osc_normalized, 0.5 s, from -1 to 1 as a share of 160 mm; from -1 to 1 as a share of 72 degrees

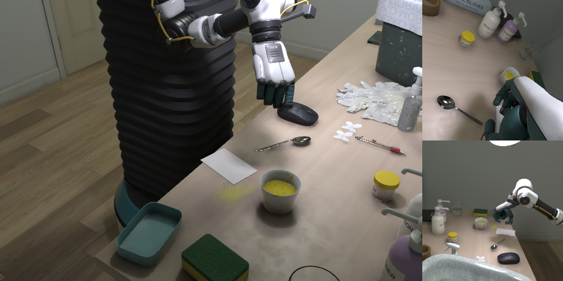R 474 -252 111, -9 7 -99, 76 -64 -11, 14, tips 17 26 106, 17 67 108, 6 43 74, -10 40 66, -21 39 60. Camera 795 -957 546, -47 68 -57, 82 57 0

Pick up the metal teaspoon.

[-0.008, 0.002, -0.238, 0.000, 0.000, 0.000, 0.70, 0.000, 0.000, 0.000, 0.000, 0.000, 0.000, 0.000, 0.000, 0.000, 0.000, 0.000, 0.000, 0.000, 0.000, 0.000]
